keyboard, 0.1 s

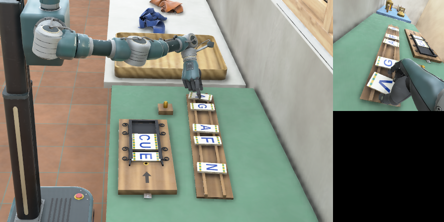R 209 981 1845, 36 93 -7, -17 -1 -99, 39, tips 15 9 124, 15 84 126, 6 43 74, -10 41 66, -21 39 59. Base. Camera 1029, 3 51 86, 100 -6 0

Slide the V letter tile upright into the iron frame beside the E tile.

> f5 x1
